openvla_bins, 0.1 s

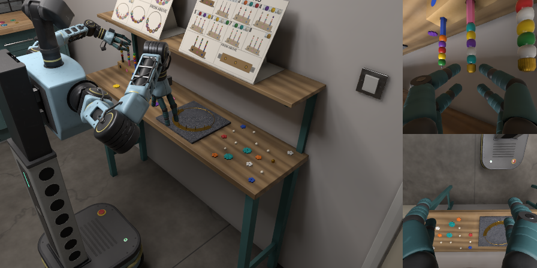R -143 -75 1192, -1 81 58, -67 -44 60, 112, tips 19 -66 131, 19 66 131, -19 66 131, -19 -66 131. L -422 -508 1956, 87 33 35, -11 -58 81, 26, tips 19 21 131, 19 -21 131, -19 -21 131, -19 20 131. Base. Camera 1706, 1 -81 -58

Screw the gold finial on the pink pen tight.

128 128 128 128 128 128 255 128 128 128 128 128 128 128 128 128 128 128 128 129 128 129 127 115 119 59 128 128 128 128 128 128 128 128 128 128 128 128 128 128 128
